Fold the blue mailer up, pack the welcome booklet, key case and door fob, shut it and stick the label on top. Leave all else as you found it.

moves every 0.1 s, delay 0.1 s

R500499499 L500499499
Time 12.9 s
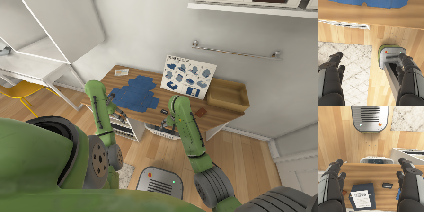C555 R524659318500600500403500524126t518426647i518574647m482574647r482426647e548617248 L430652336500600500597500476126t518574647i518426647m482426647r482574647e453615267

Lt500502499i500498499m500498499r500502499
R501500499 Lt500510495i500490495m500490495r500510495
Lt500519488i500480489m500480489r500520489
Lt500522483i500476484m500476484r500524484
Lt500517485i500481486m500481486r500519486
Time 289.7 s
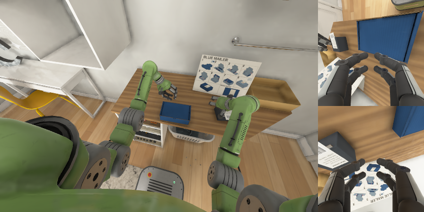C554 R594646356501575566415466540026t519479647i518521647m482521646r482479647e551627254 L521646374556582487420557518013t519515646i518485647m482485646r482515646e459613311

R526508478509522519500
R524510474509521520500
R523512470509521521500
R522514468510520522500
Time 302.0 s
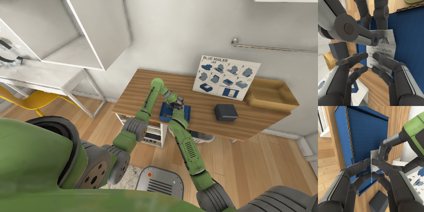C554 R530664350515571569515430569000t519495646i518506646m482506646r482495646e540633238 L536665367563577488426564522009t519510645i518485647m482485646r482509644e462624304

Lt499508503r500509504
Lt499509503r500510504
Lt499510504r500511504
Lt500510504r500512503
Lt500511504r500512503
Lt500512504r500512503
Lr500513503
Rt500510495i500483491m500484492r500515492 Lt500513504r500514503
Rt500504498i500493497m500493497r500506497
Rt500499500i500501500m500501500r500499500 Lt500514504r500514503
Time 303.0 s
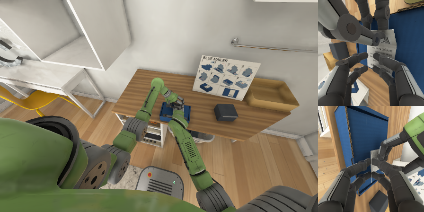C554 R530664350515571569515430569000t519495646i518506646m482506646r482495646e540633238 L536665367563576487427564522011t518512645i518485647m482485646r482512646e462624305

Rt500498500i500502500m500502500r500498500 Lr500514503
Rt500498500i500502500m500503500r500498500 Lt500514505r500515503
Rt500498500i500503500m500503500r500498500
Rt500496500i500504500m500504500r500496500 Lt499514505r500515503
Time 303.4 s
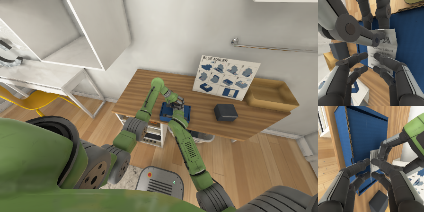C554 R530663350515571569515430569000t519492646i518508647m482509646r482492647e540633238 L536665367563576487427565522012t519513646i518485647m482485646r482513646e462624305

Rt500492500i500507500m500506500r500491499 Lt499515504
Rt500491499r500491499
Rt500493500r500492499 Lr500515503
Lt499515504
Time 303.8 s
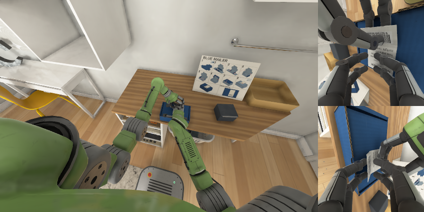C554 R530663350515571569515429569016t519483646i518515647m482514646r482483647e540633238 L536665367563576487427565522012t519514646i518485647m482485646r482514646e462623305

R497500496t499497500i500499500 Lt499516504
R496498491t500505498i500491497m500492498r500509497 Lr500515503
R495495488t500512495i500484493m500485494r500517493
R495494486t500515494i500481491m500482492r500521491
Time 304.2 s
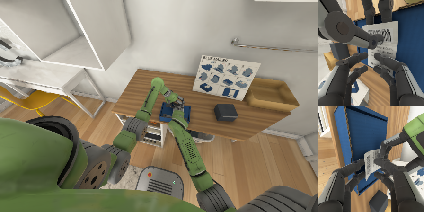C554 R530663348515571569515429569012t519482646i518511645m482511645r482484646e540633236 L536664366563576487427565522012t519514646i518485647m482485646r482514646e462624304

R495492484t500510496i500490496m500490496r500514494 Lt499515505
R496490482t500505499i500499501m500498500r500508497 Lr500515504
R498493479t500500501i500502503m500502502r500502500
R501491473t500499501i500504503m500503502r500501500 Lr500502501
